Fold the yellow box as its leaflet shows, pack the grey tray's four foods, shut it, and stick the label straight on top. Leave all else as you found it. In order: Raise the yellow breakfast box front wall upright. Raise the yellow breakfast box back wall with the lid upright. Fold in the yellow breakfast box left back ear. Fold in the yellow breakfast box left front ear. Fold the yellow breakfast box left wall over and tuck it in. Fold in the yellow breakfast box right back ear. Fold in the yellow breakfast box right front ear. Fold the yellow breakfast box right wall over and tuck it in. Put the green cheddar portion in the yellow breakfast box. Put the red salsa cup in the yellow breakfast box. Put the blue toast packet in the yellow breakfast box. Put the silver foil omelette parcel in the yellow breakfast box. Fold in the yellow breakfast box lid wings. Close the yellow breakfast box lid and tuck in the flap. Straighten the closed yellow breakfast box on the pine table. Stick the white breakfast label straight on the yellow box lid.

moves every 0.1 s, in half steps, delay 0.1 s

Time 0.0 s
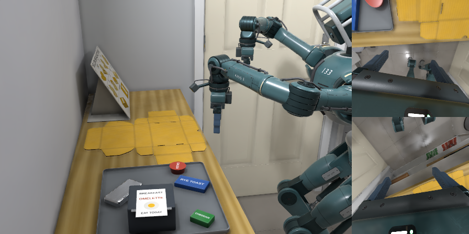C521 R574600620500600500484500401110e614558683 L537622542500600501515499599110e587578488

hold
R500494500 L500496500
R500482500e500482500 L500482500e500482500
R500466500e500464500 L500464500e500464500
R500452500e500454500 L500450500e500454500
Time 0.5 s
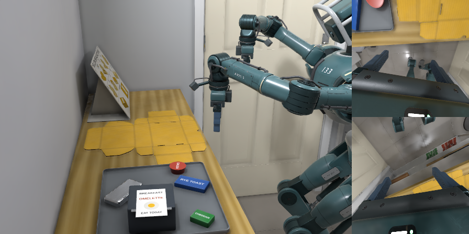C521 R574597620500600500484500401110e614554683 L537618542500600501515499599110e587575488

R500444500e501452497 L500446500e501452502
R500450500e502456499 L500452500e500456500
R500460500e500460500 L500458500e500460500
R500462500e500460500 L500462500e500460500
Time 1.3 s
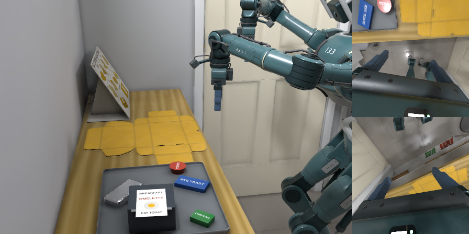C521 R574579620500600500484500401110e613537683 L537601542500600501515499599110e587558488

hold
hold
hold
hold
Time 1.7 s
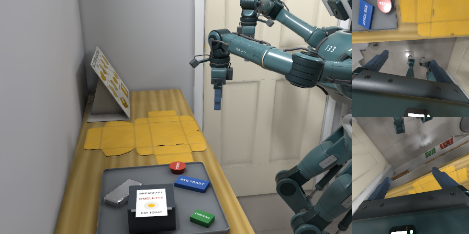C521 R574580620500600500484500401110e613537683 L537601542500600501515499599110e587557488

R500500500 B502498503
L500500500 B508493510
B517485521
B525478531
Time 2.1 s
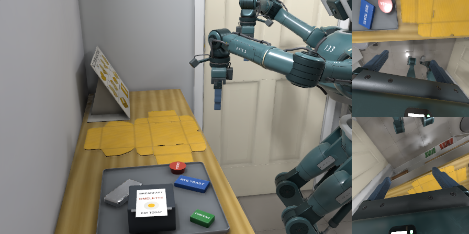C521 R570579620500600501487501401110e608537685 L536601541500600501512499599110e587557489

B531473539
B536470544
B539467548
B538468547
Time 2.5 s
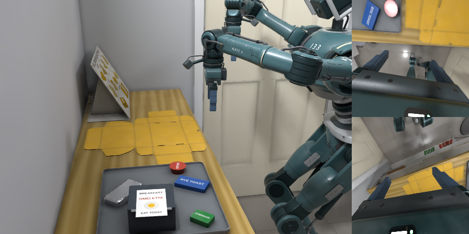C521 R554580622500600500499500400110e583537690 L529601539500600501499499600110e587557493

B536469545
B532473540
B526478533
B519484524
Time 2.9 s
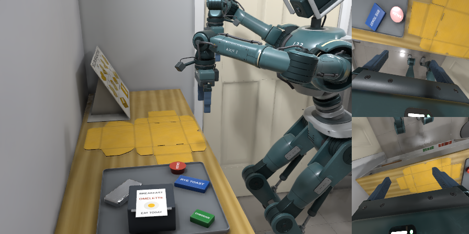C521 R538580621500600500511500401110e559537692 L523601536500600501488499599110e586557497

B511490514
hold
hold
hold
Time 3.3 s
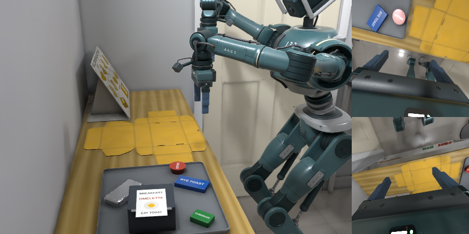C521 R535580621500600500513500401110e554537692 L522601535500600501485499599110e586557498

hold
hold
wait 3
L498502501501500502500
L495504503502502503500
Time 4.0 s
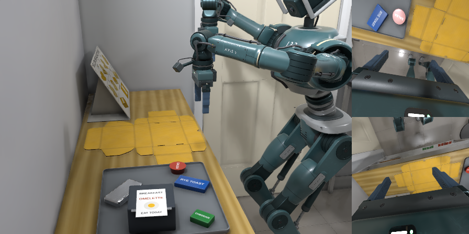C521 R535580621500600500513500401110e554537692 L522601535500600501485499599110e586557498

L492506505505504504500
L488508510507506507500
L482510513511506510500
L479512516512506511500
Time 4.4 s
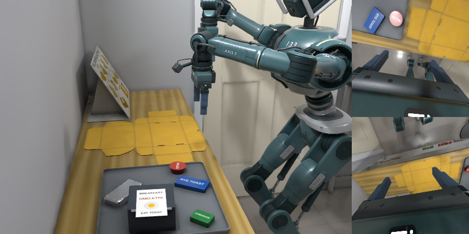C521 R535580621500600500513500401110e554537692 L520602537496600505488495599110e586559497

L476512518511508514500
L472512520513510518500
L469512522517512520500
L467510523519512523500
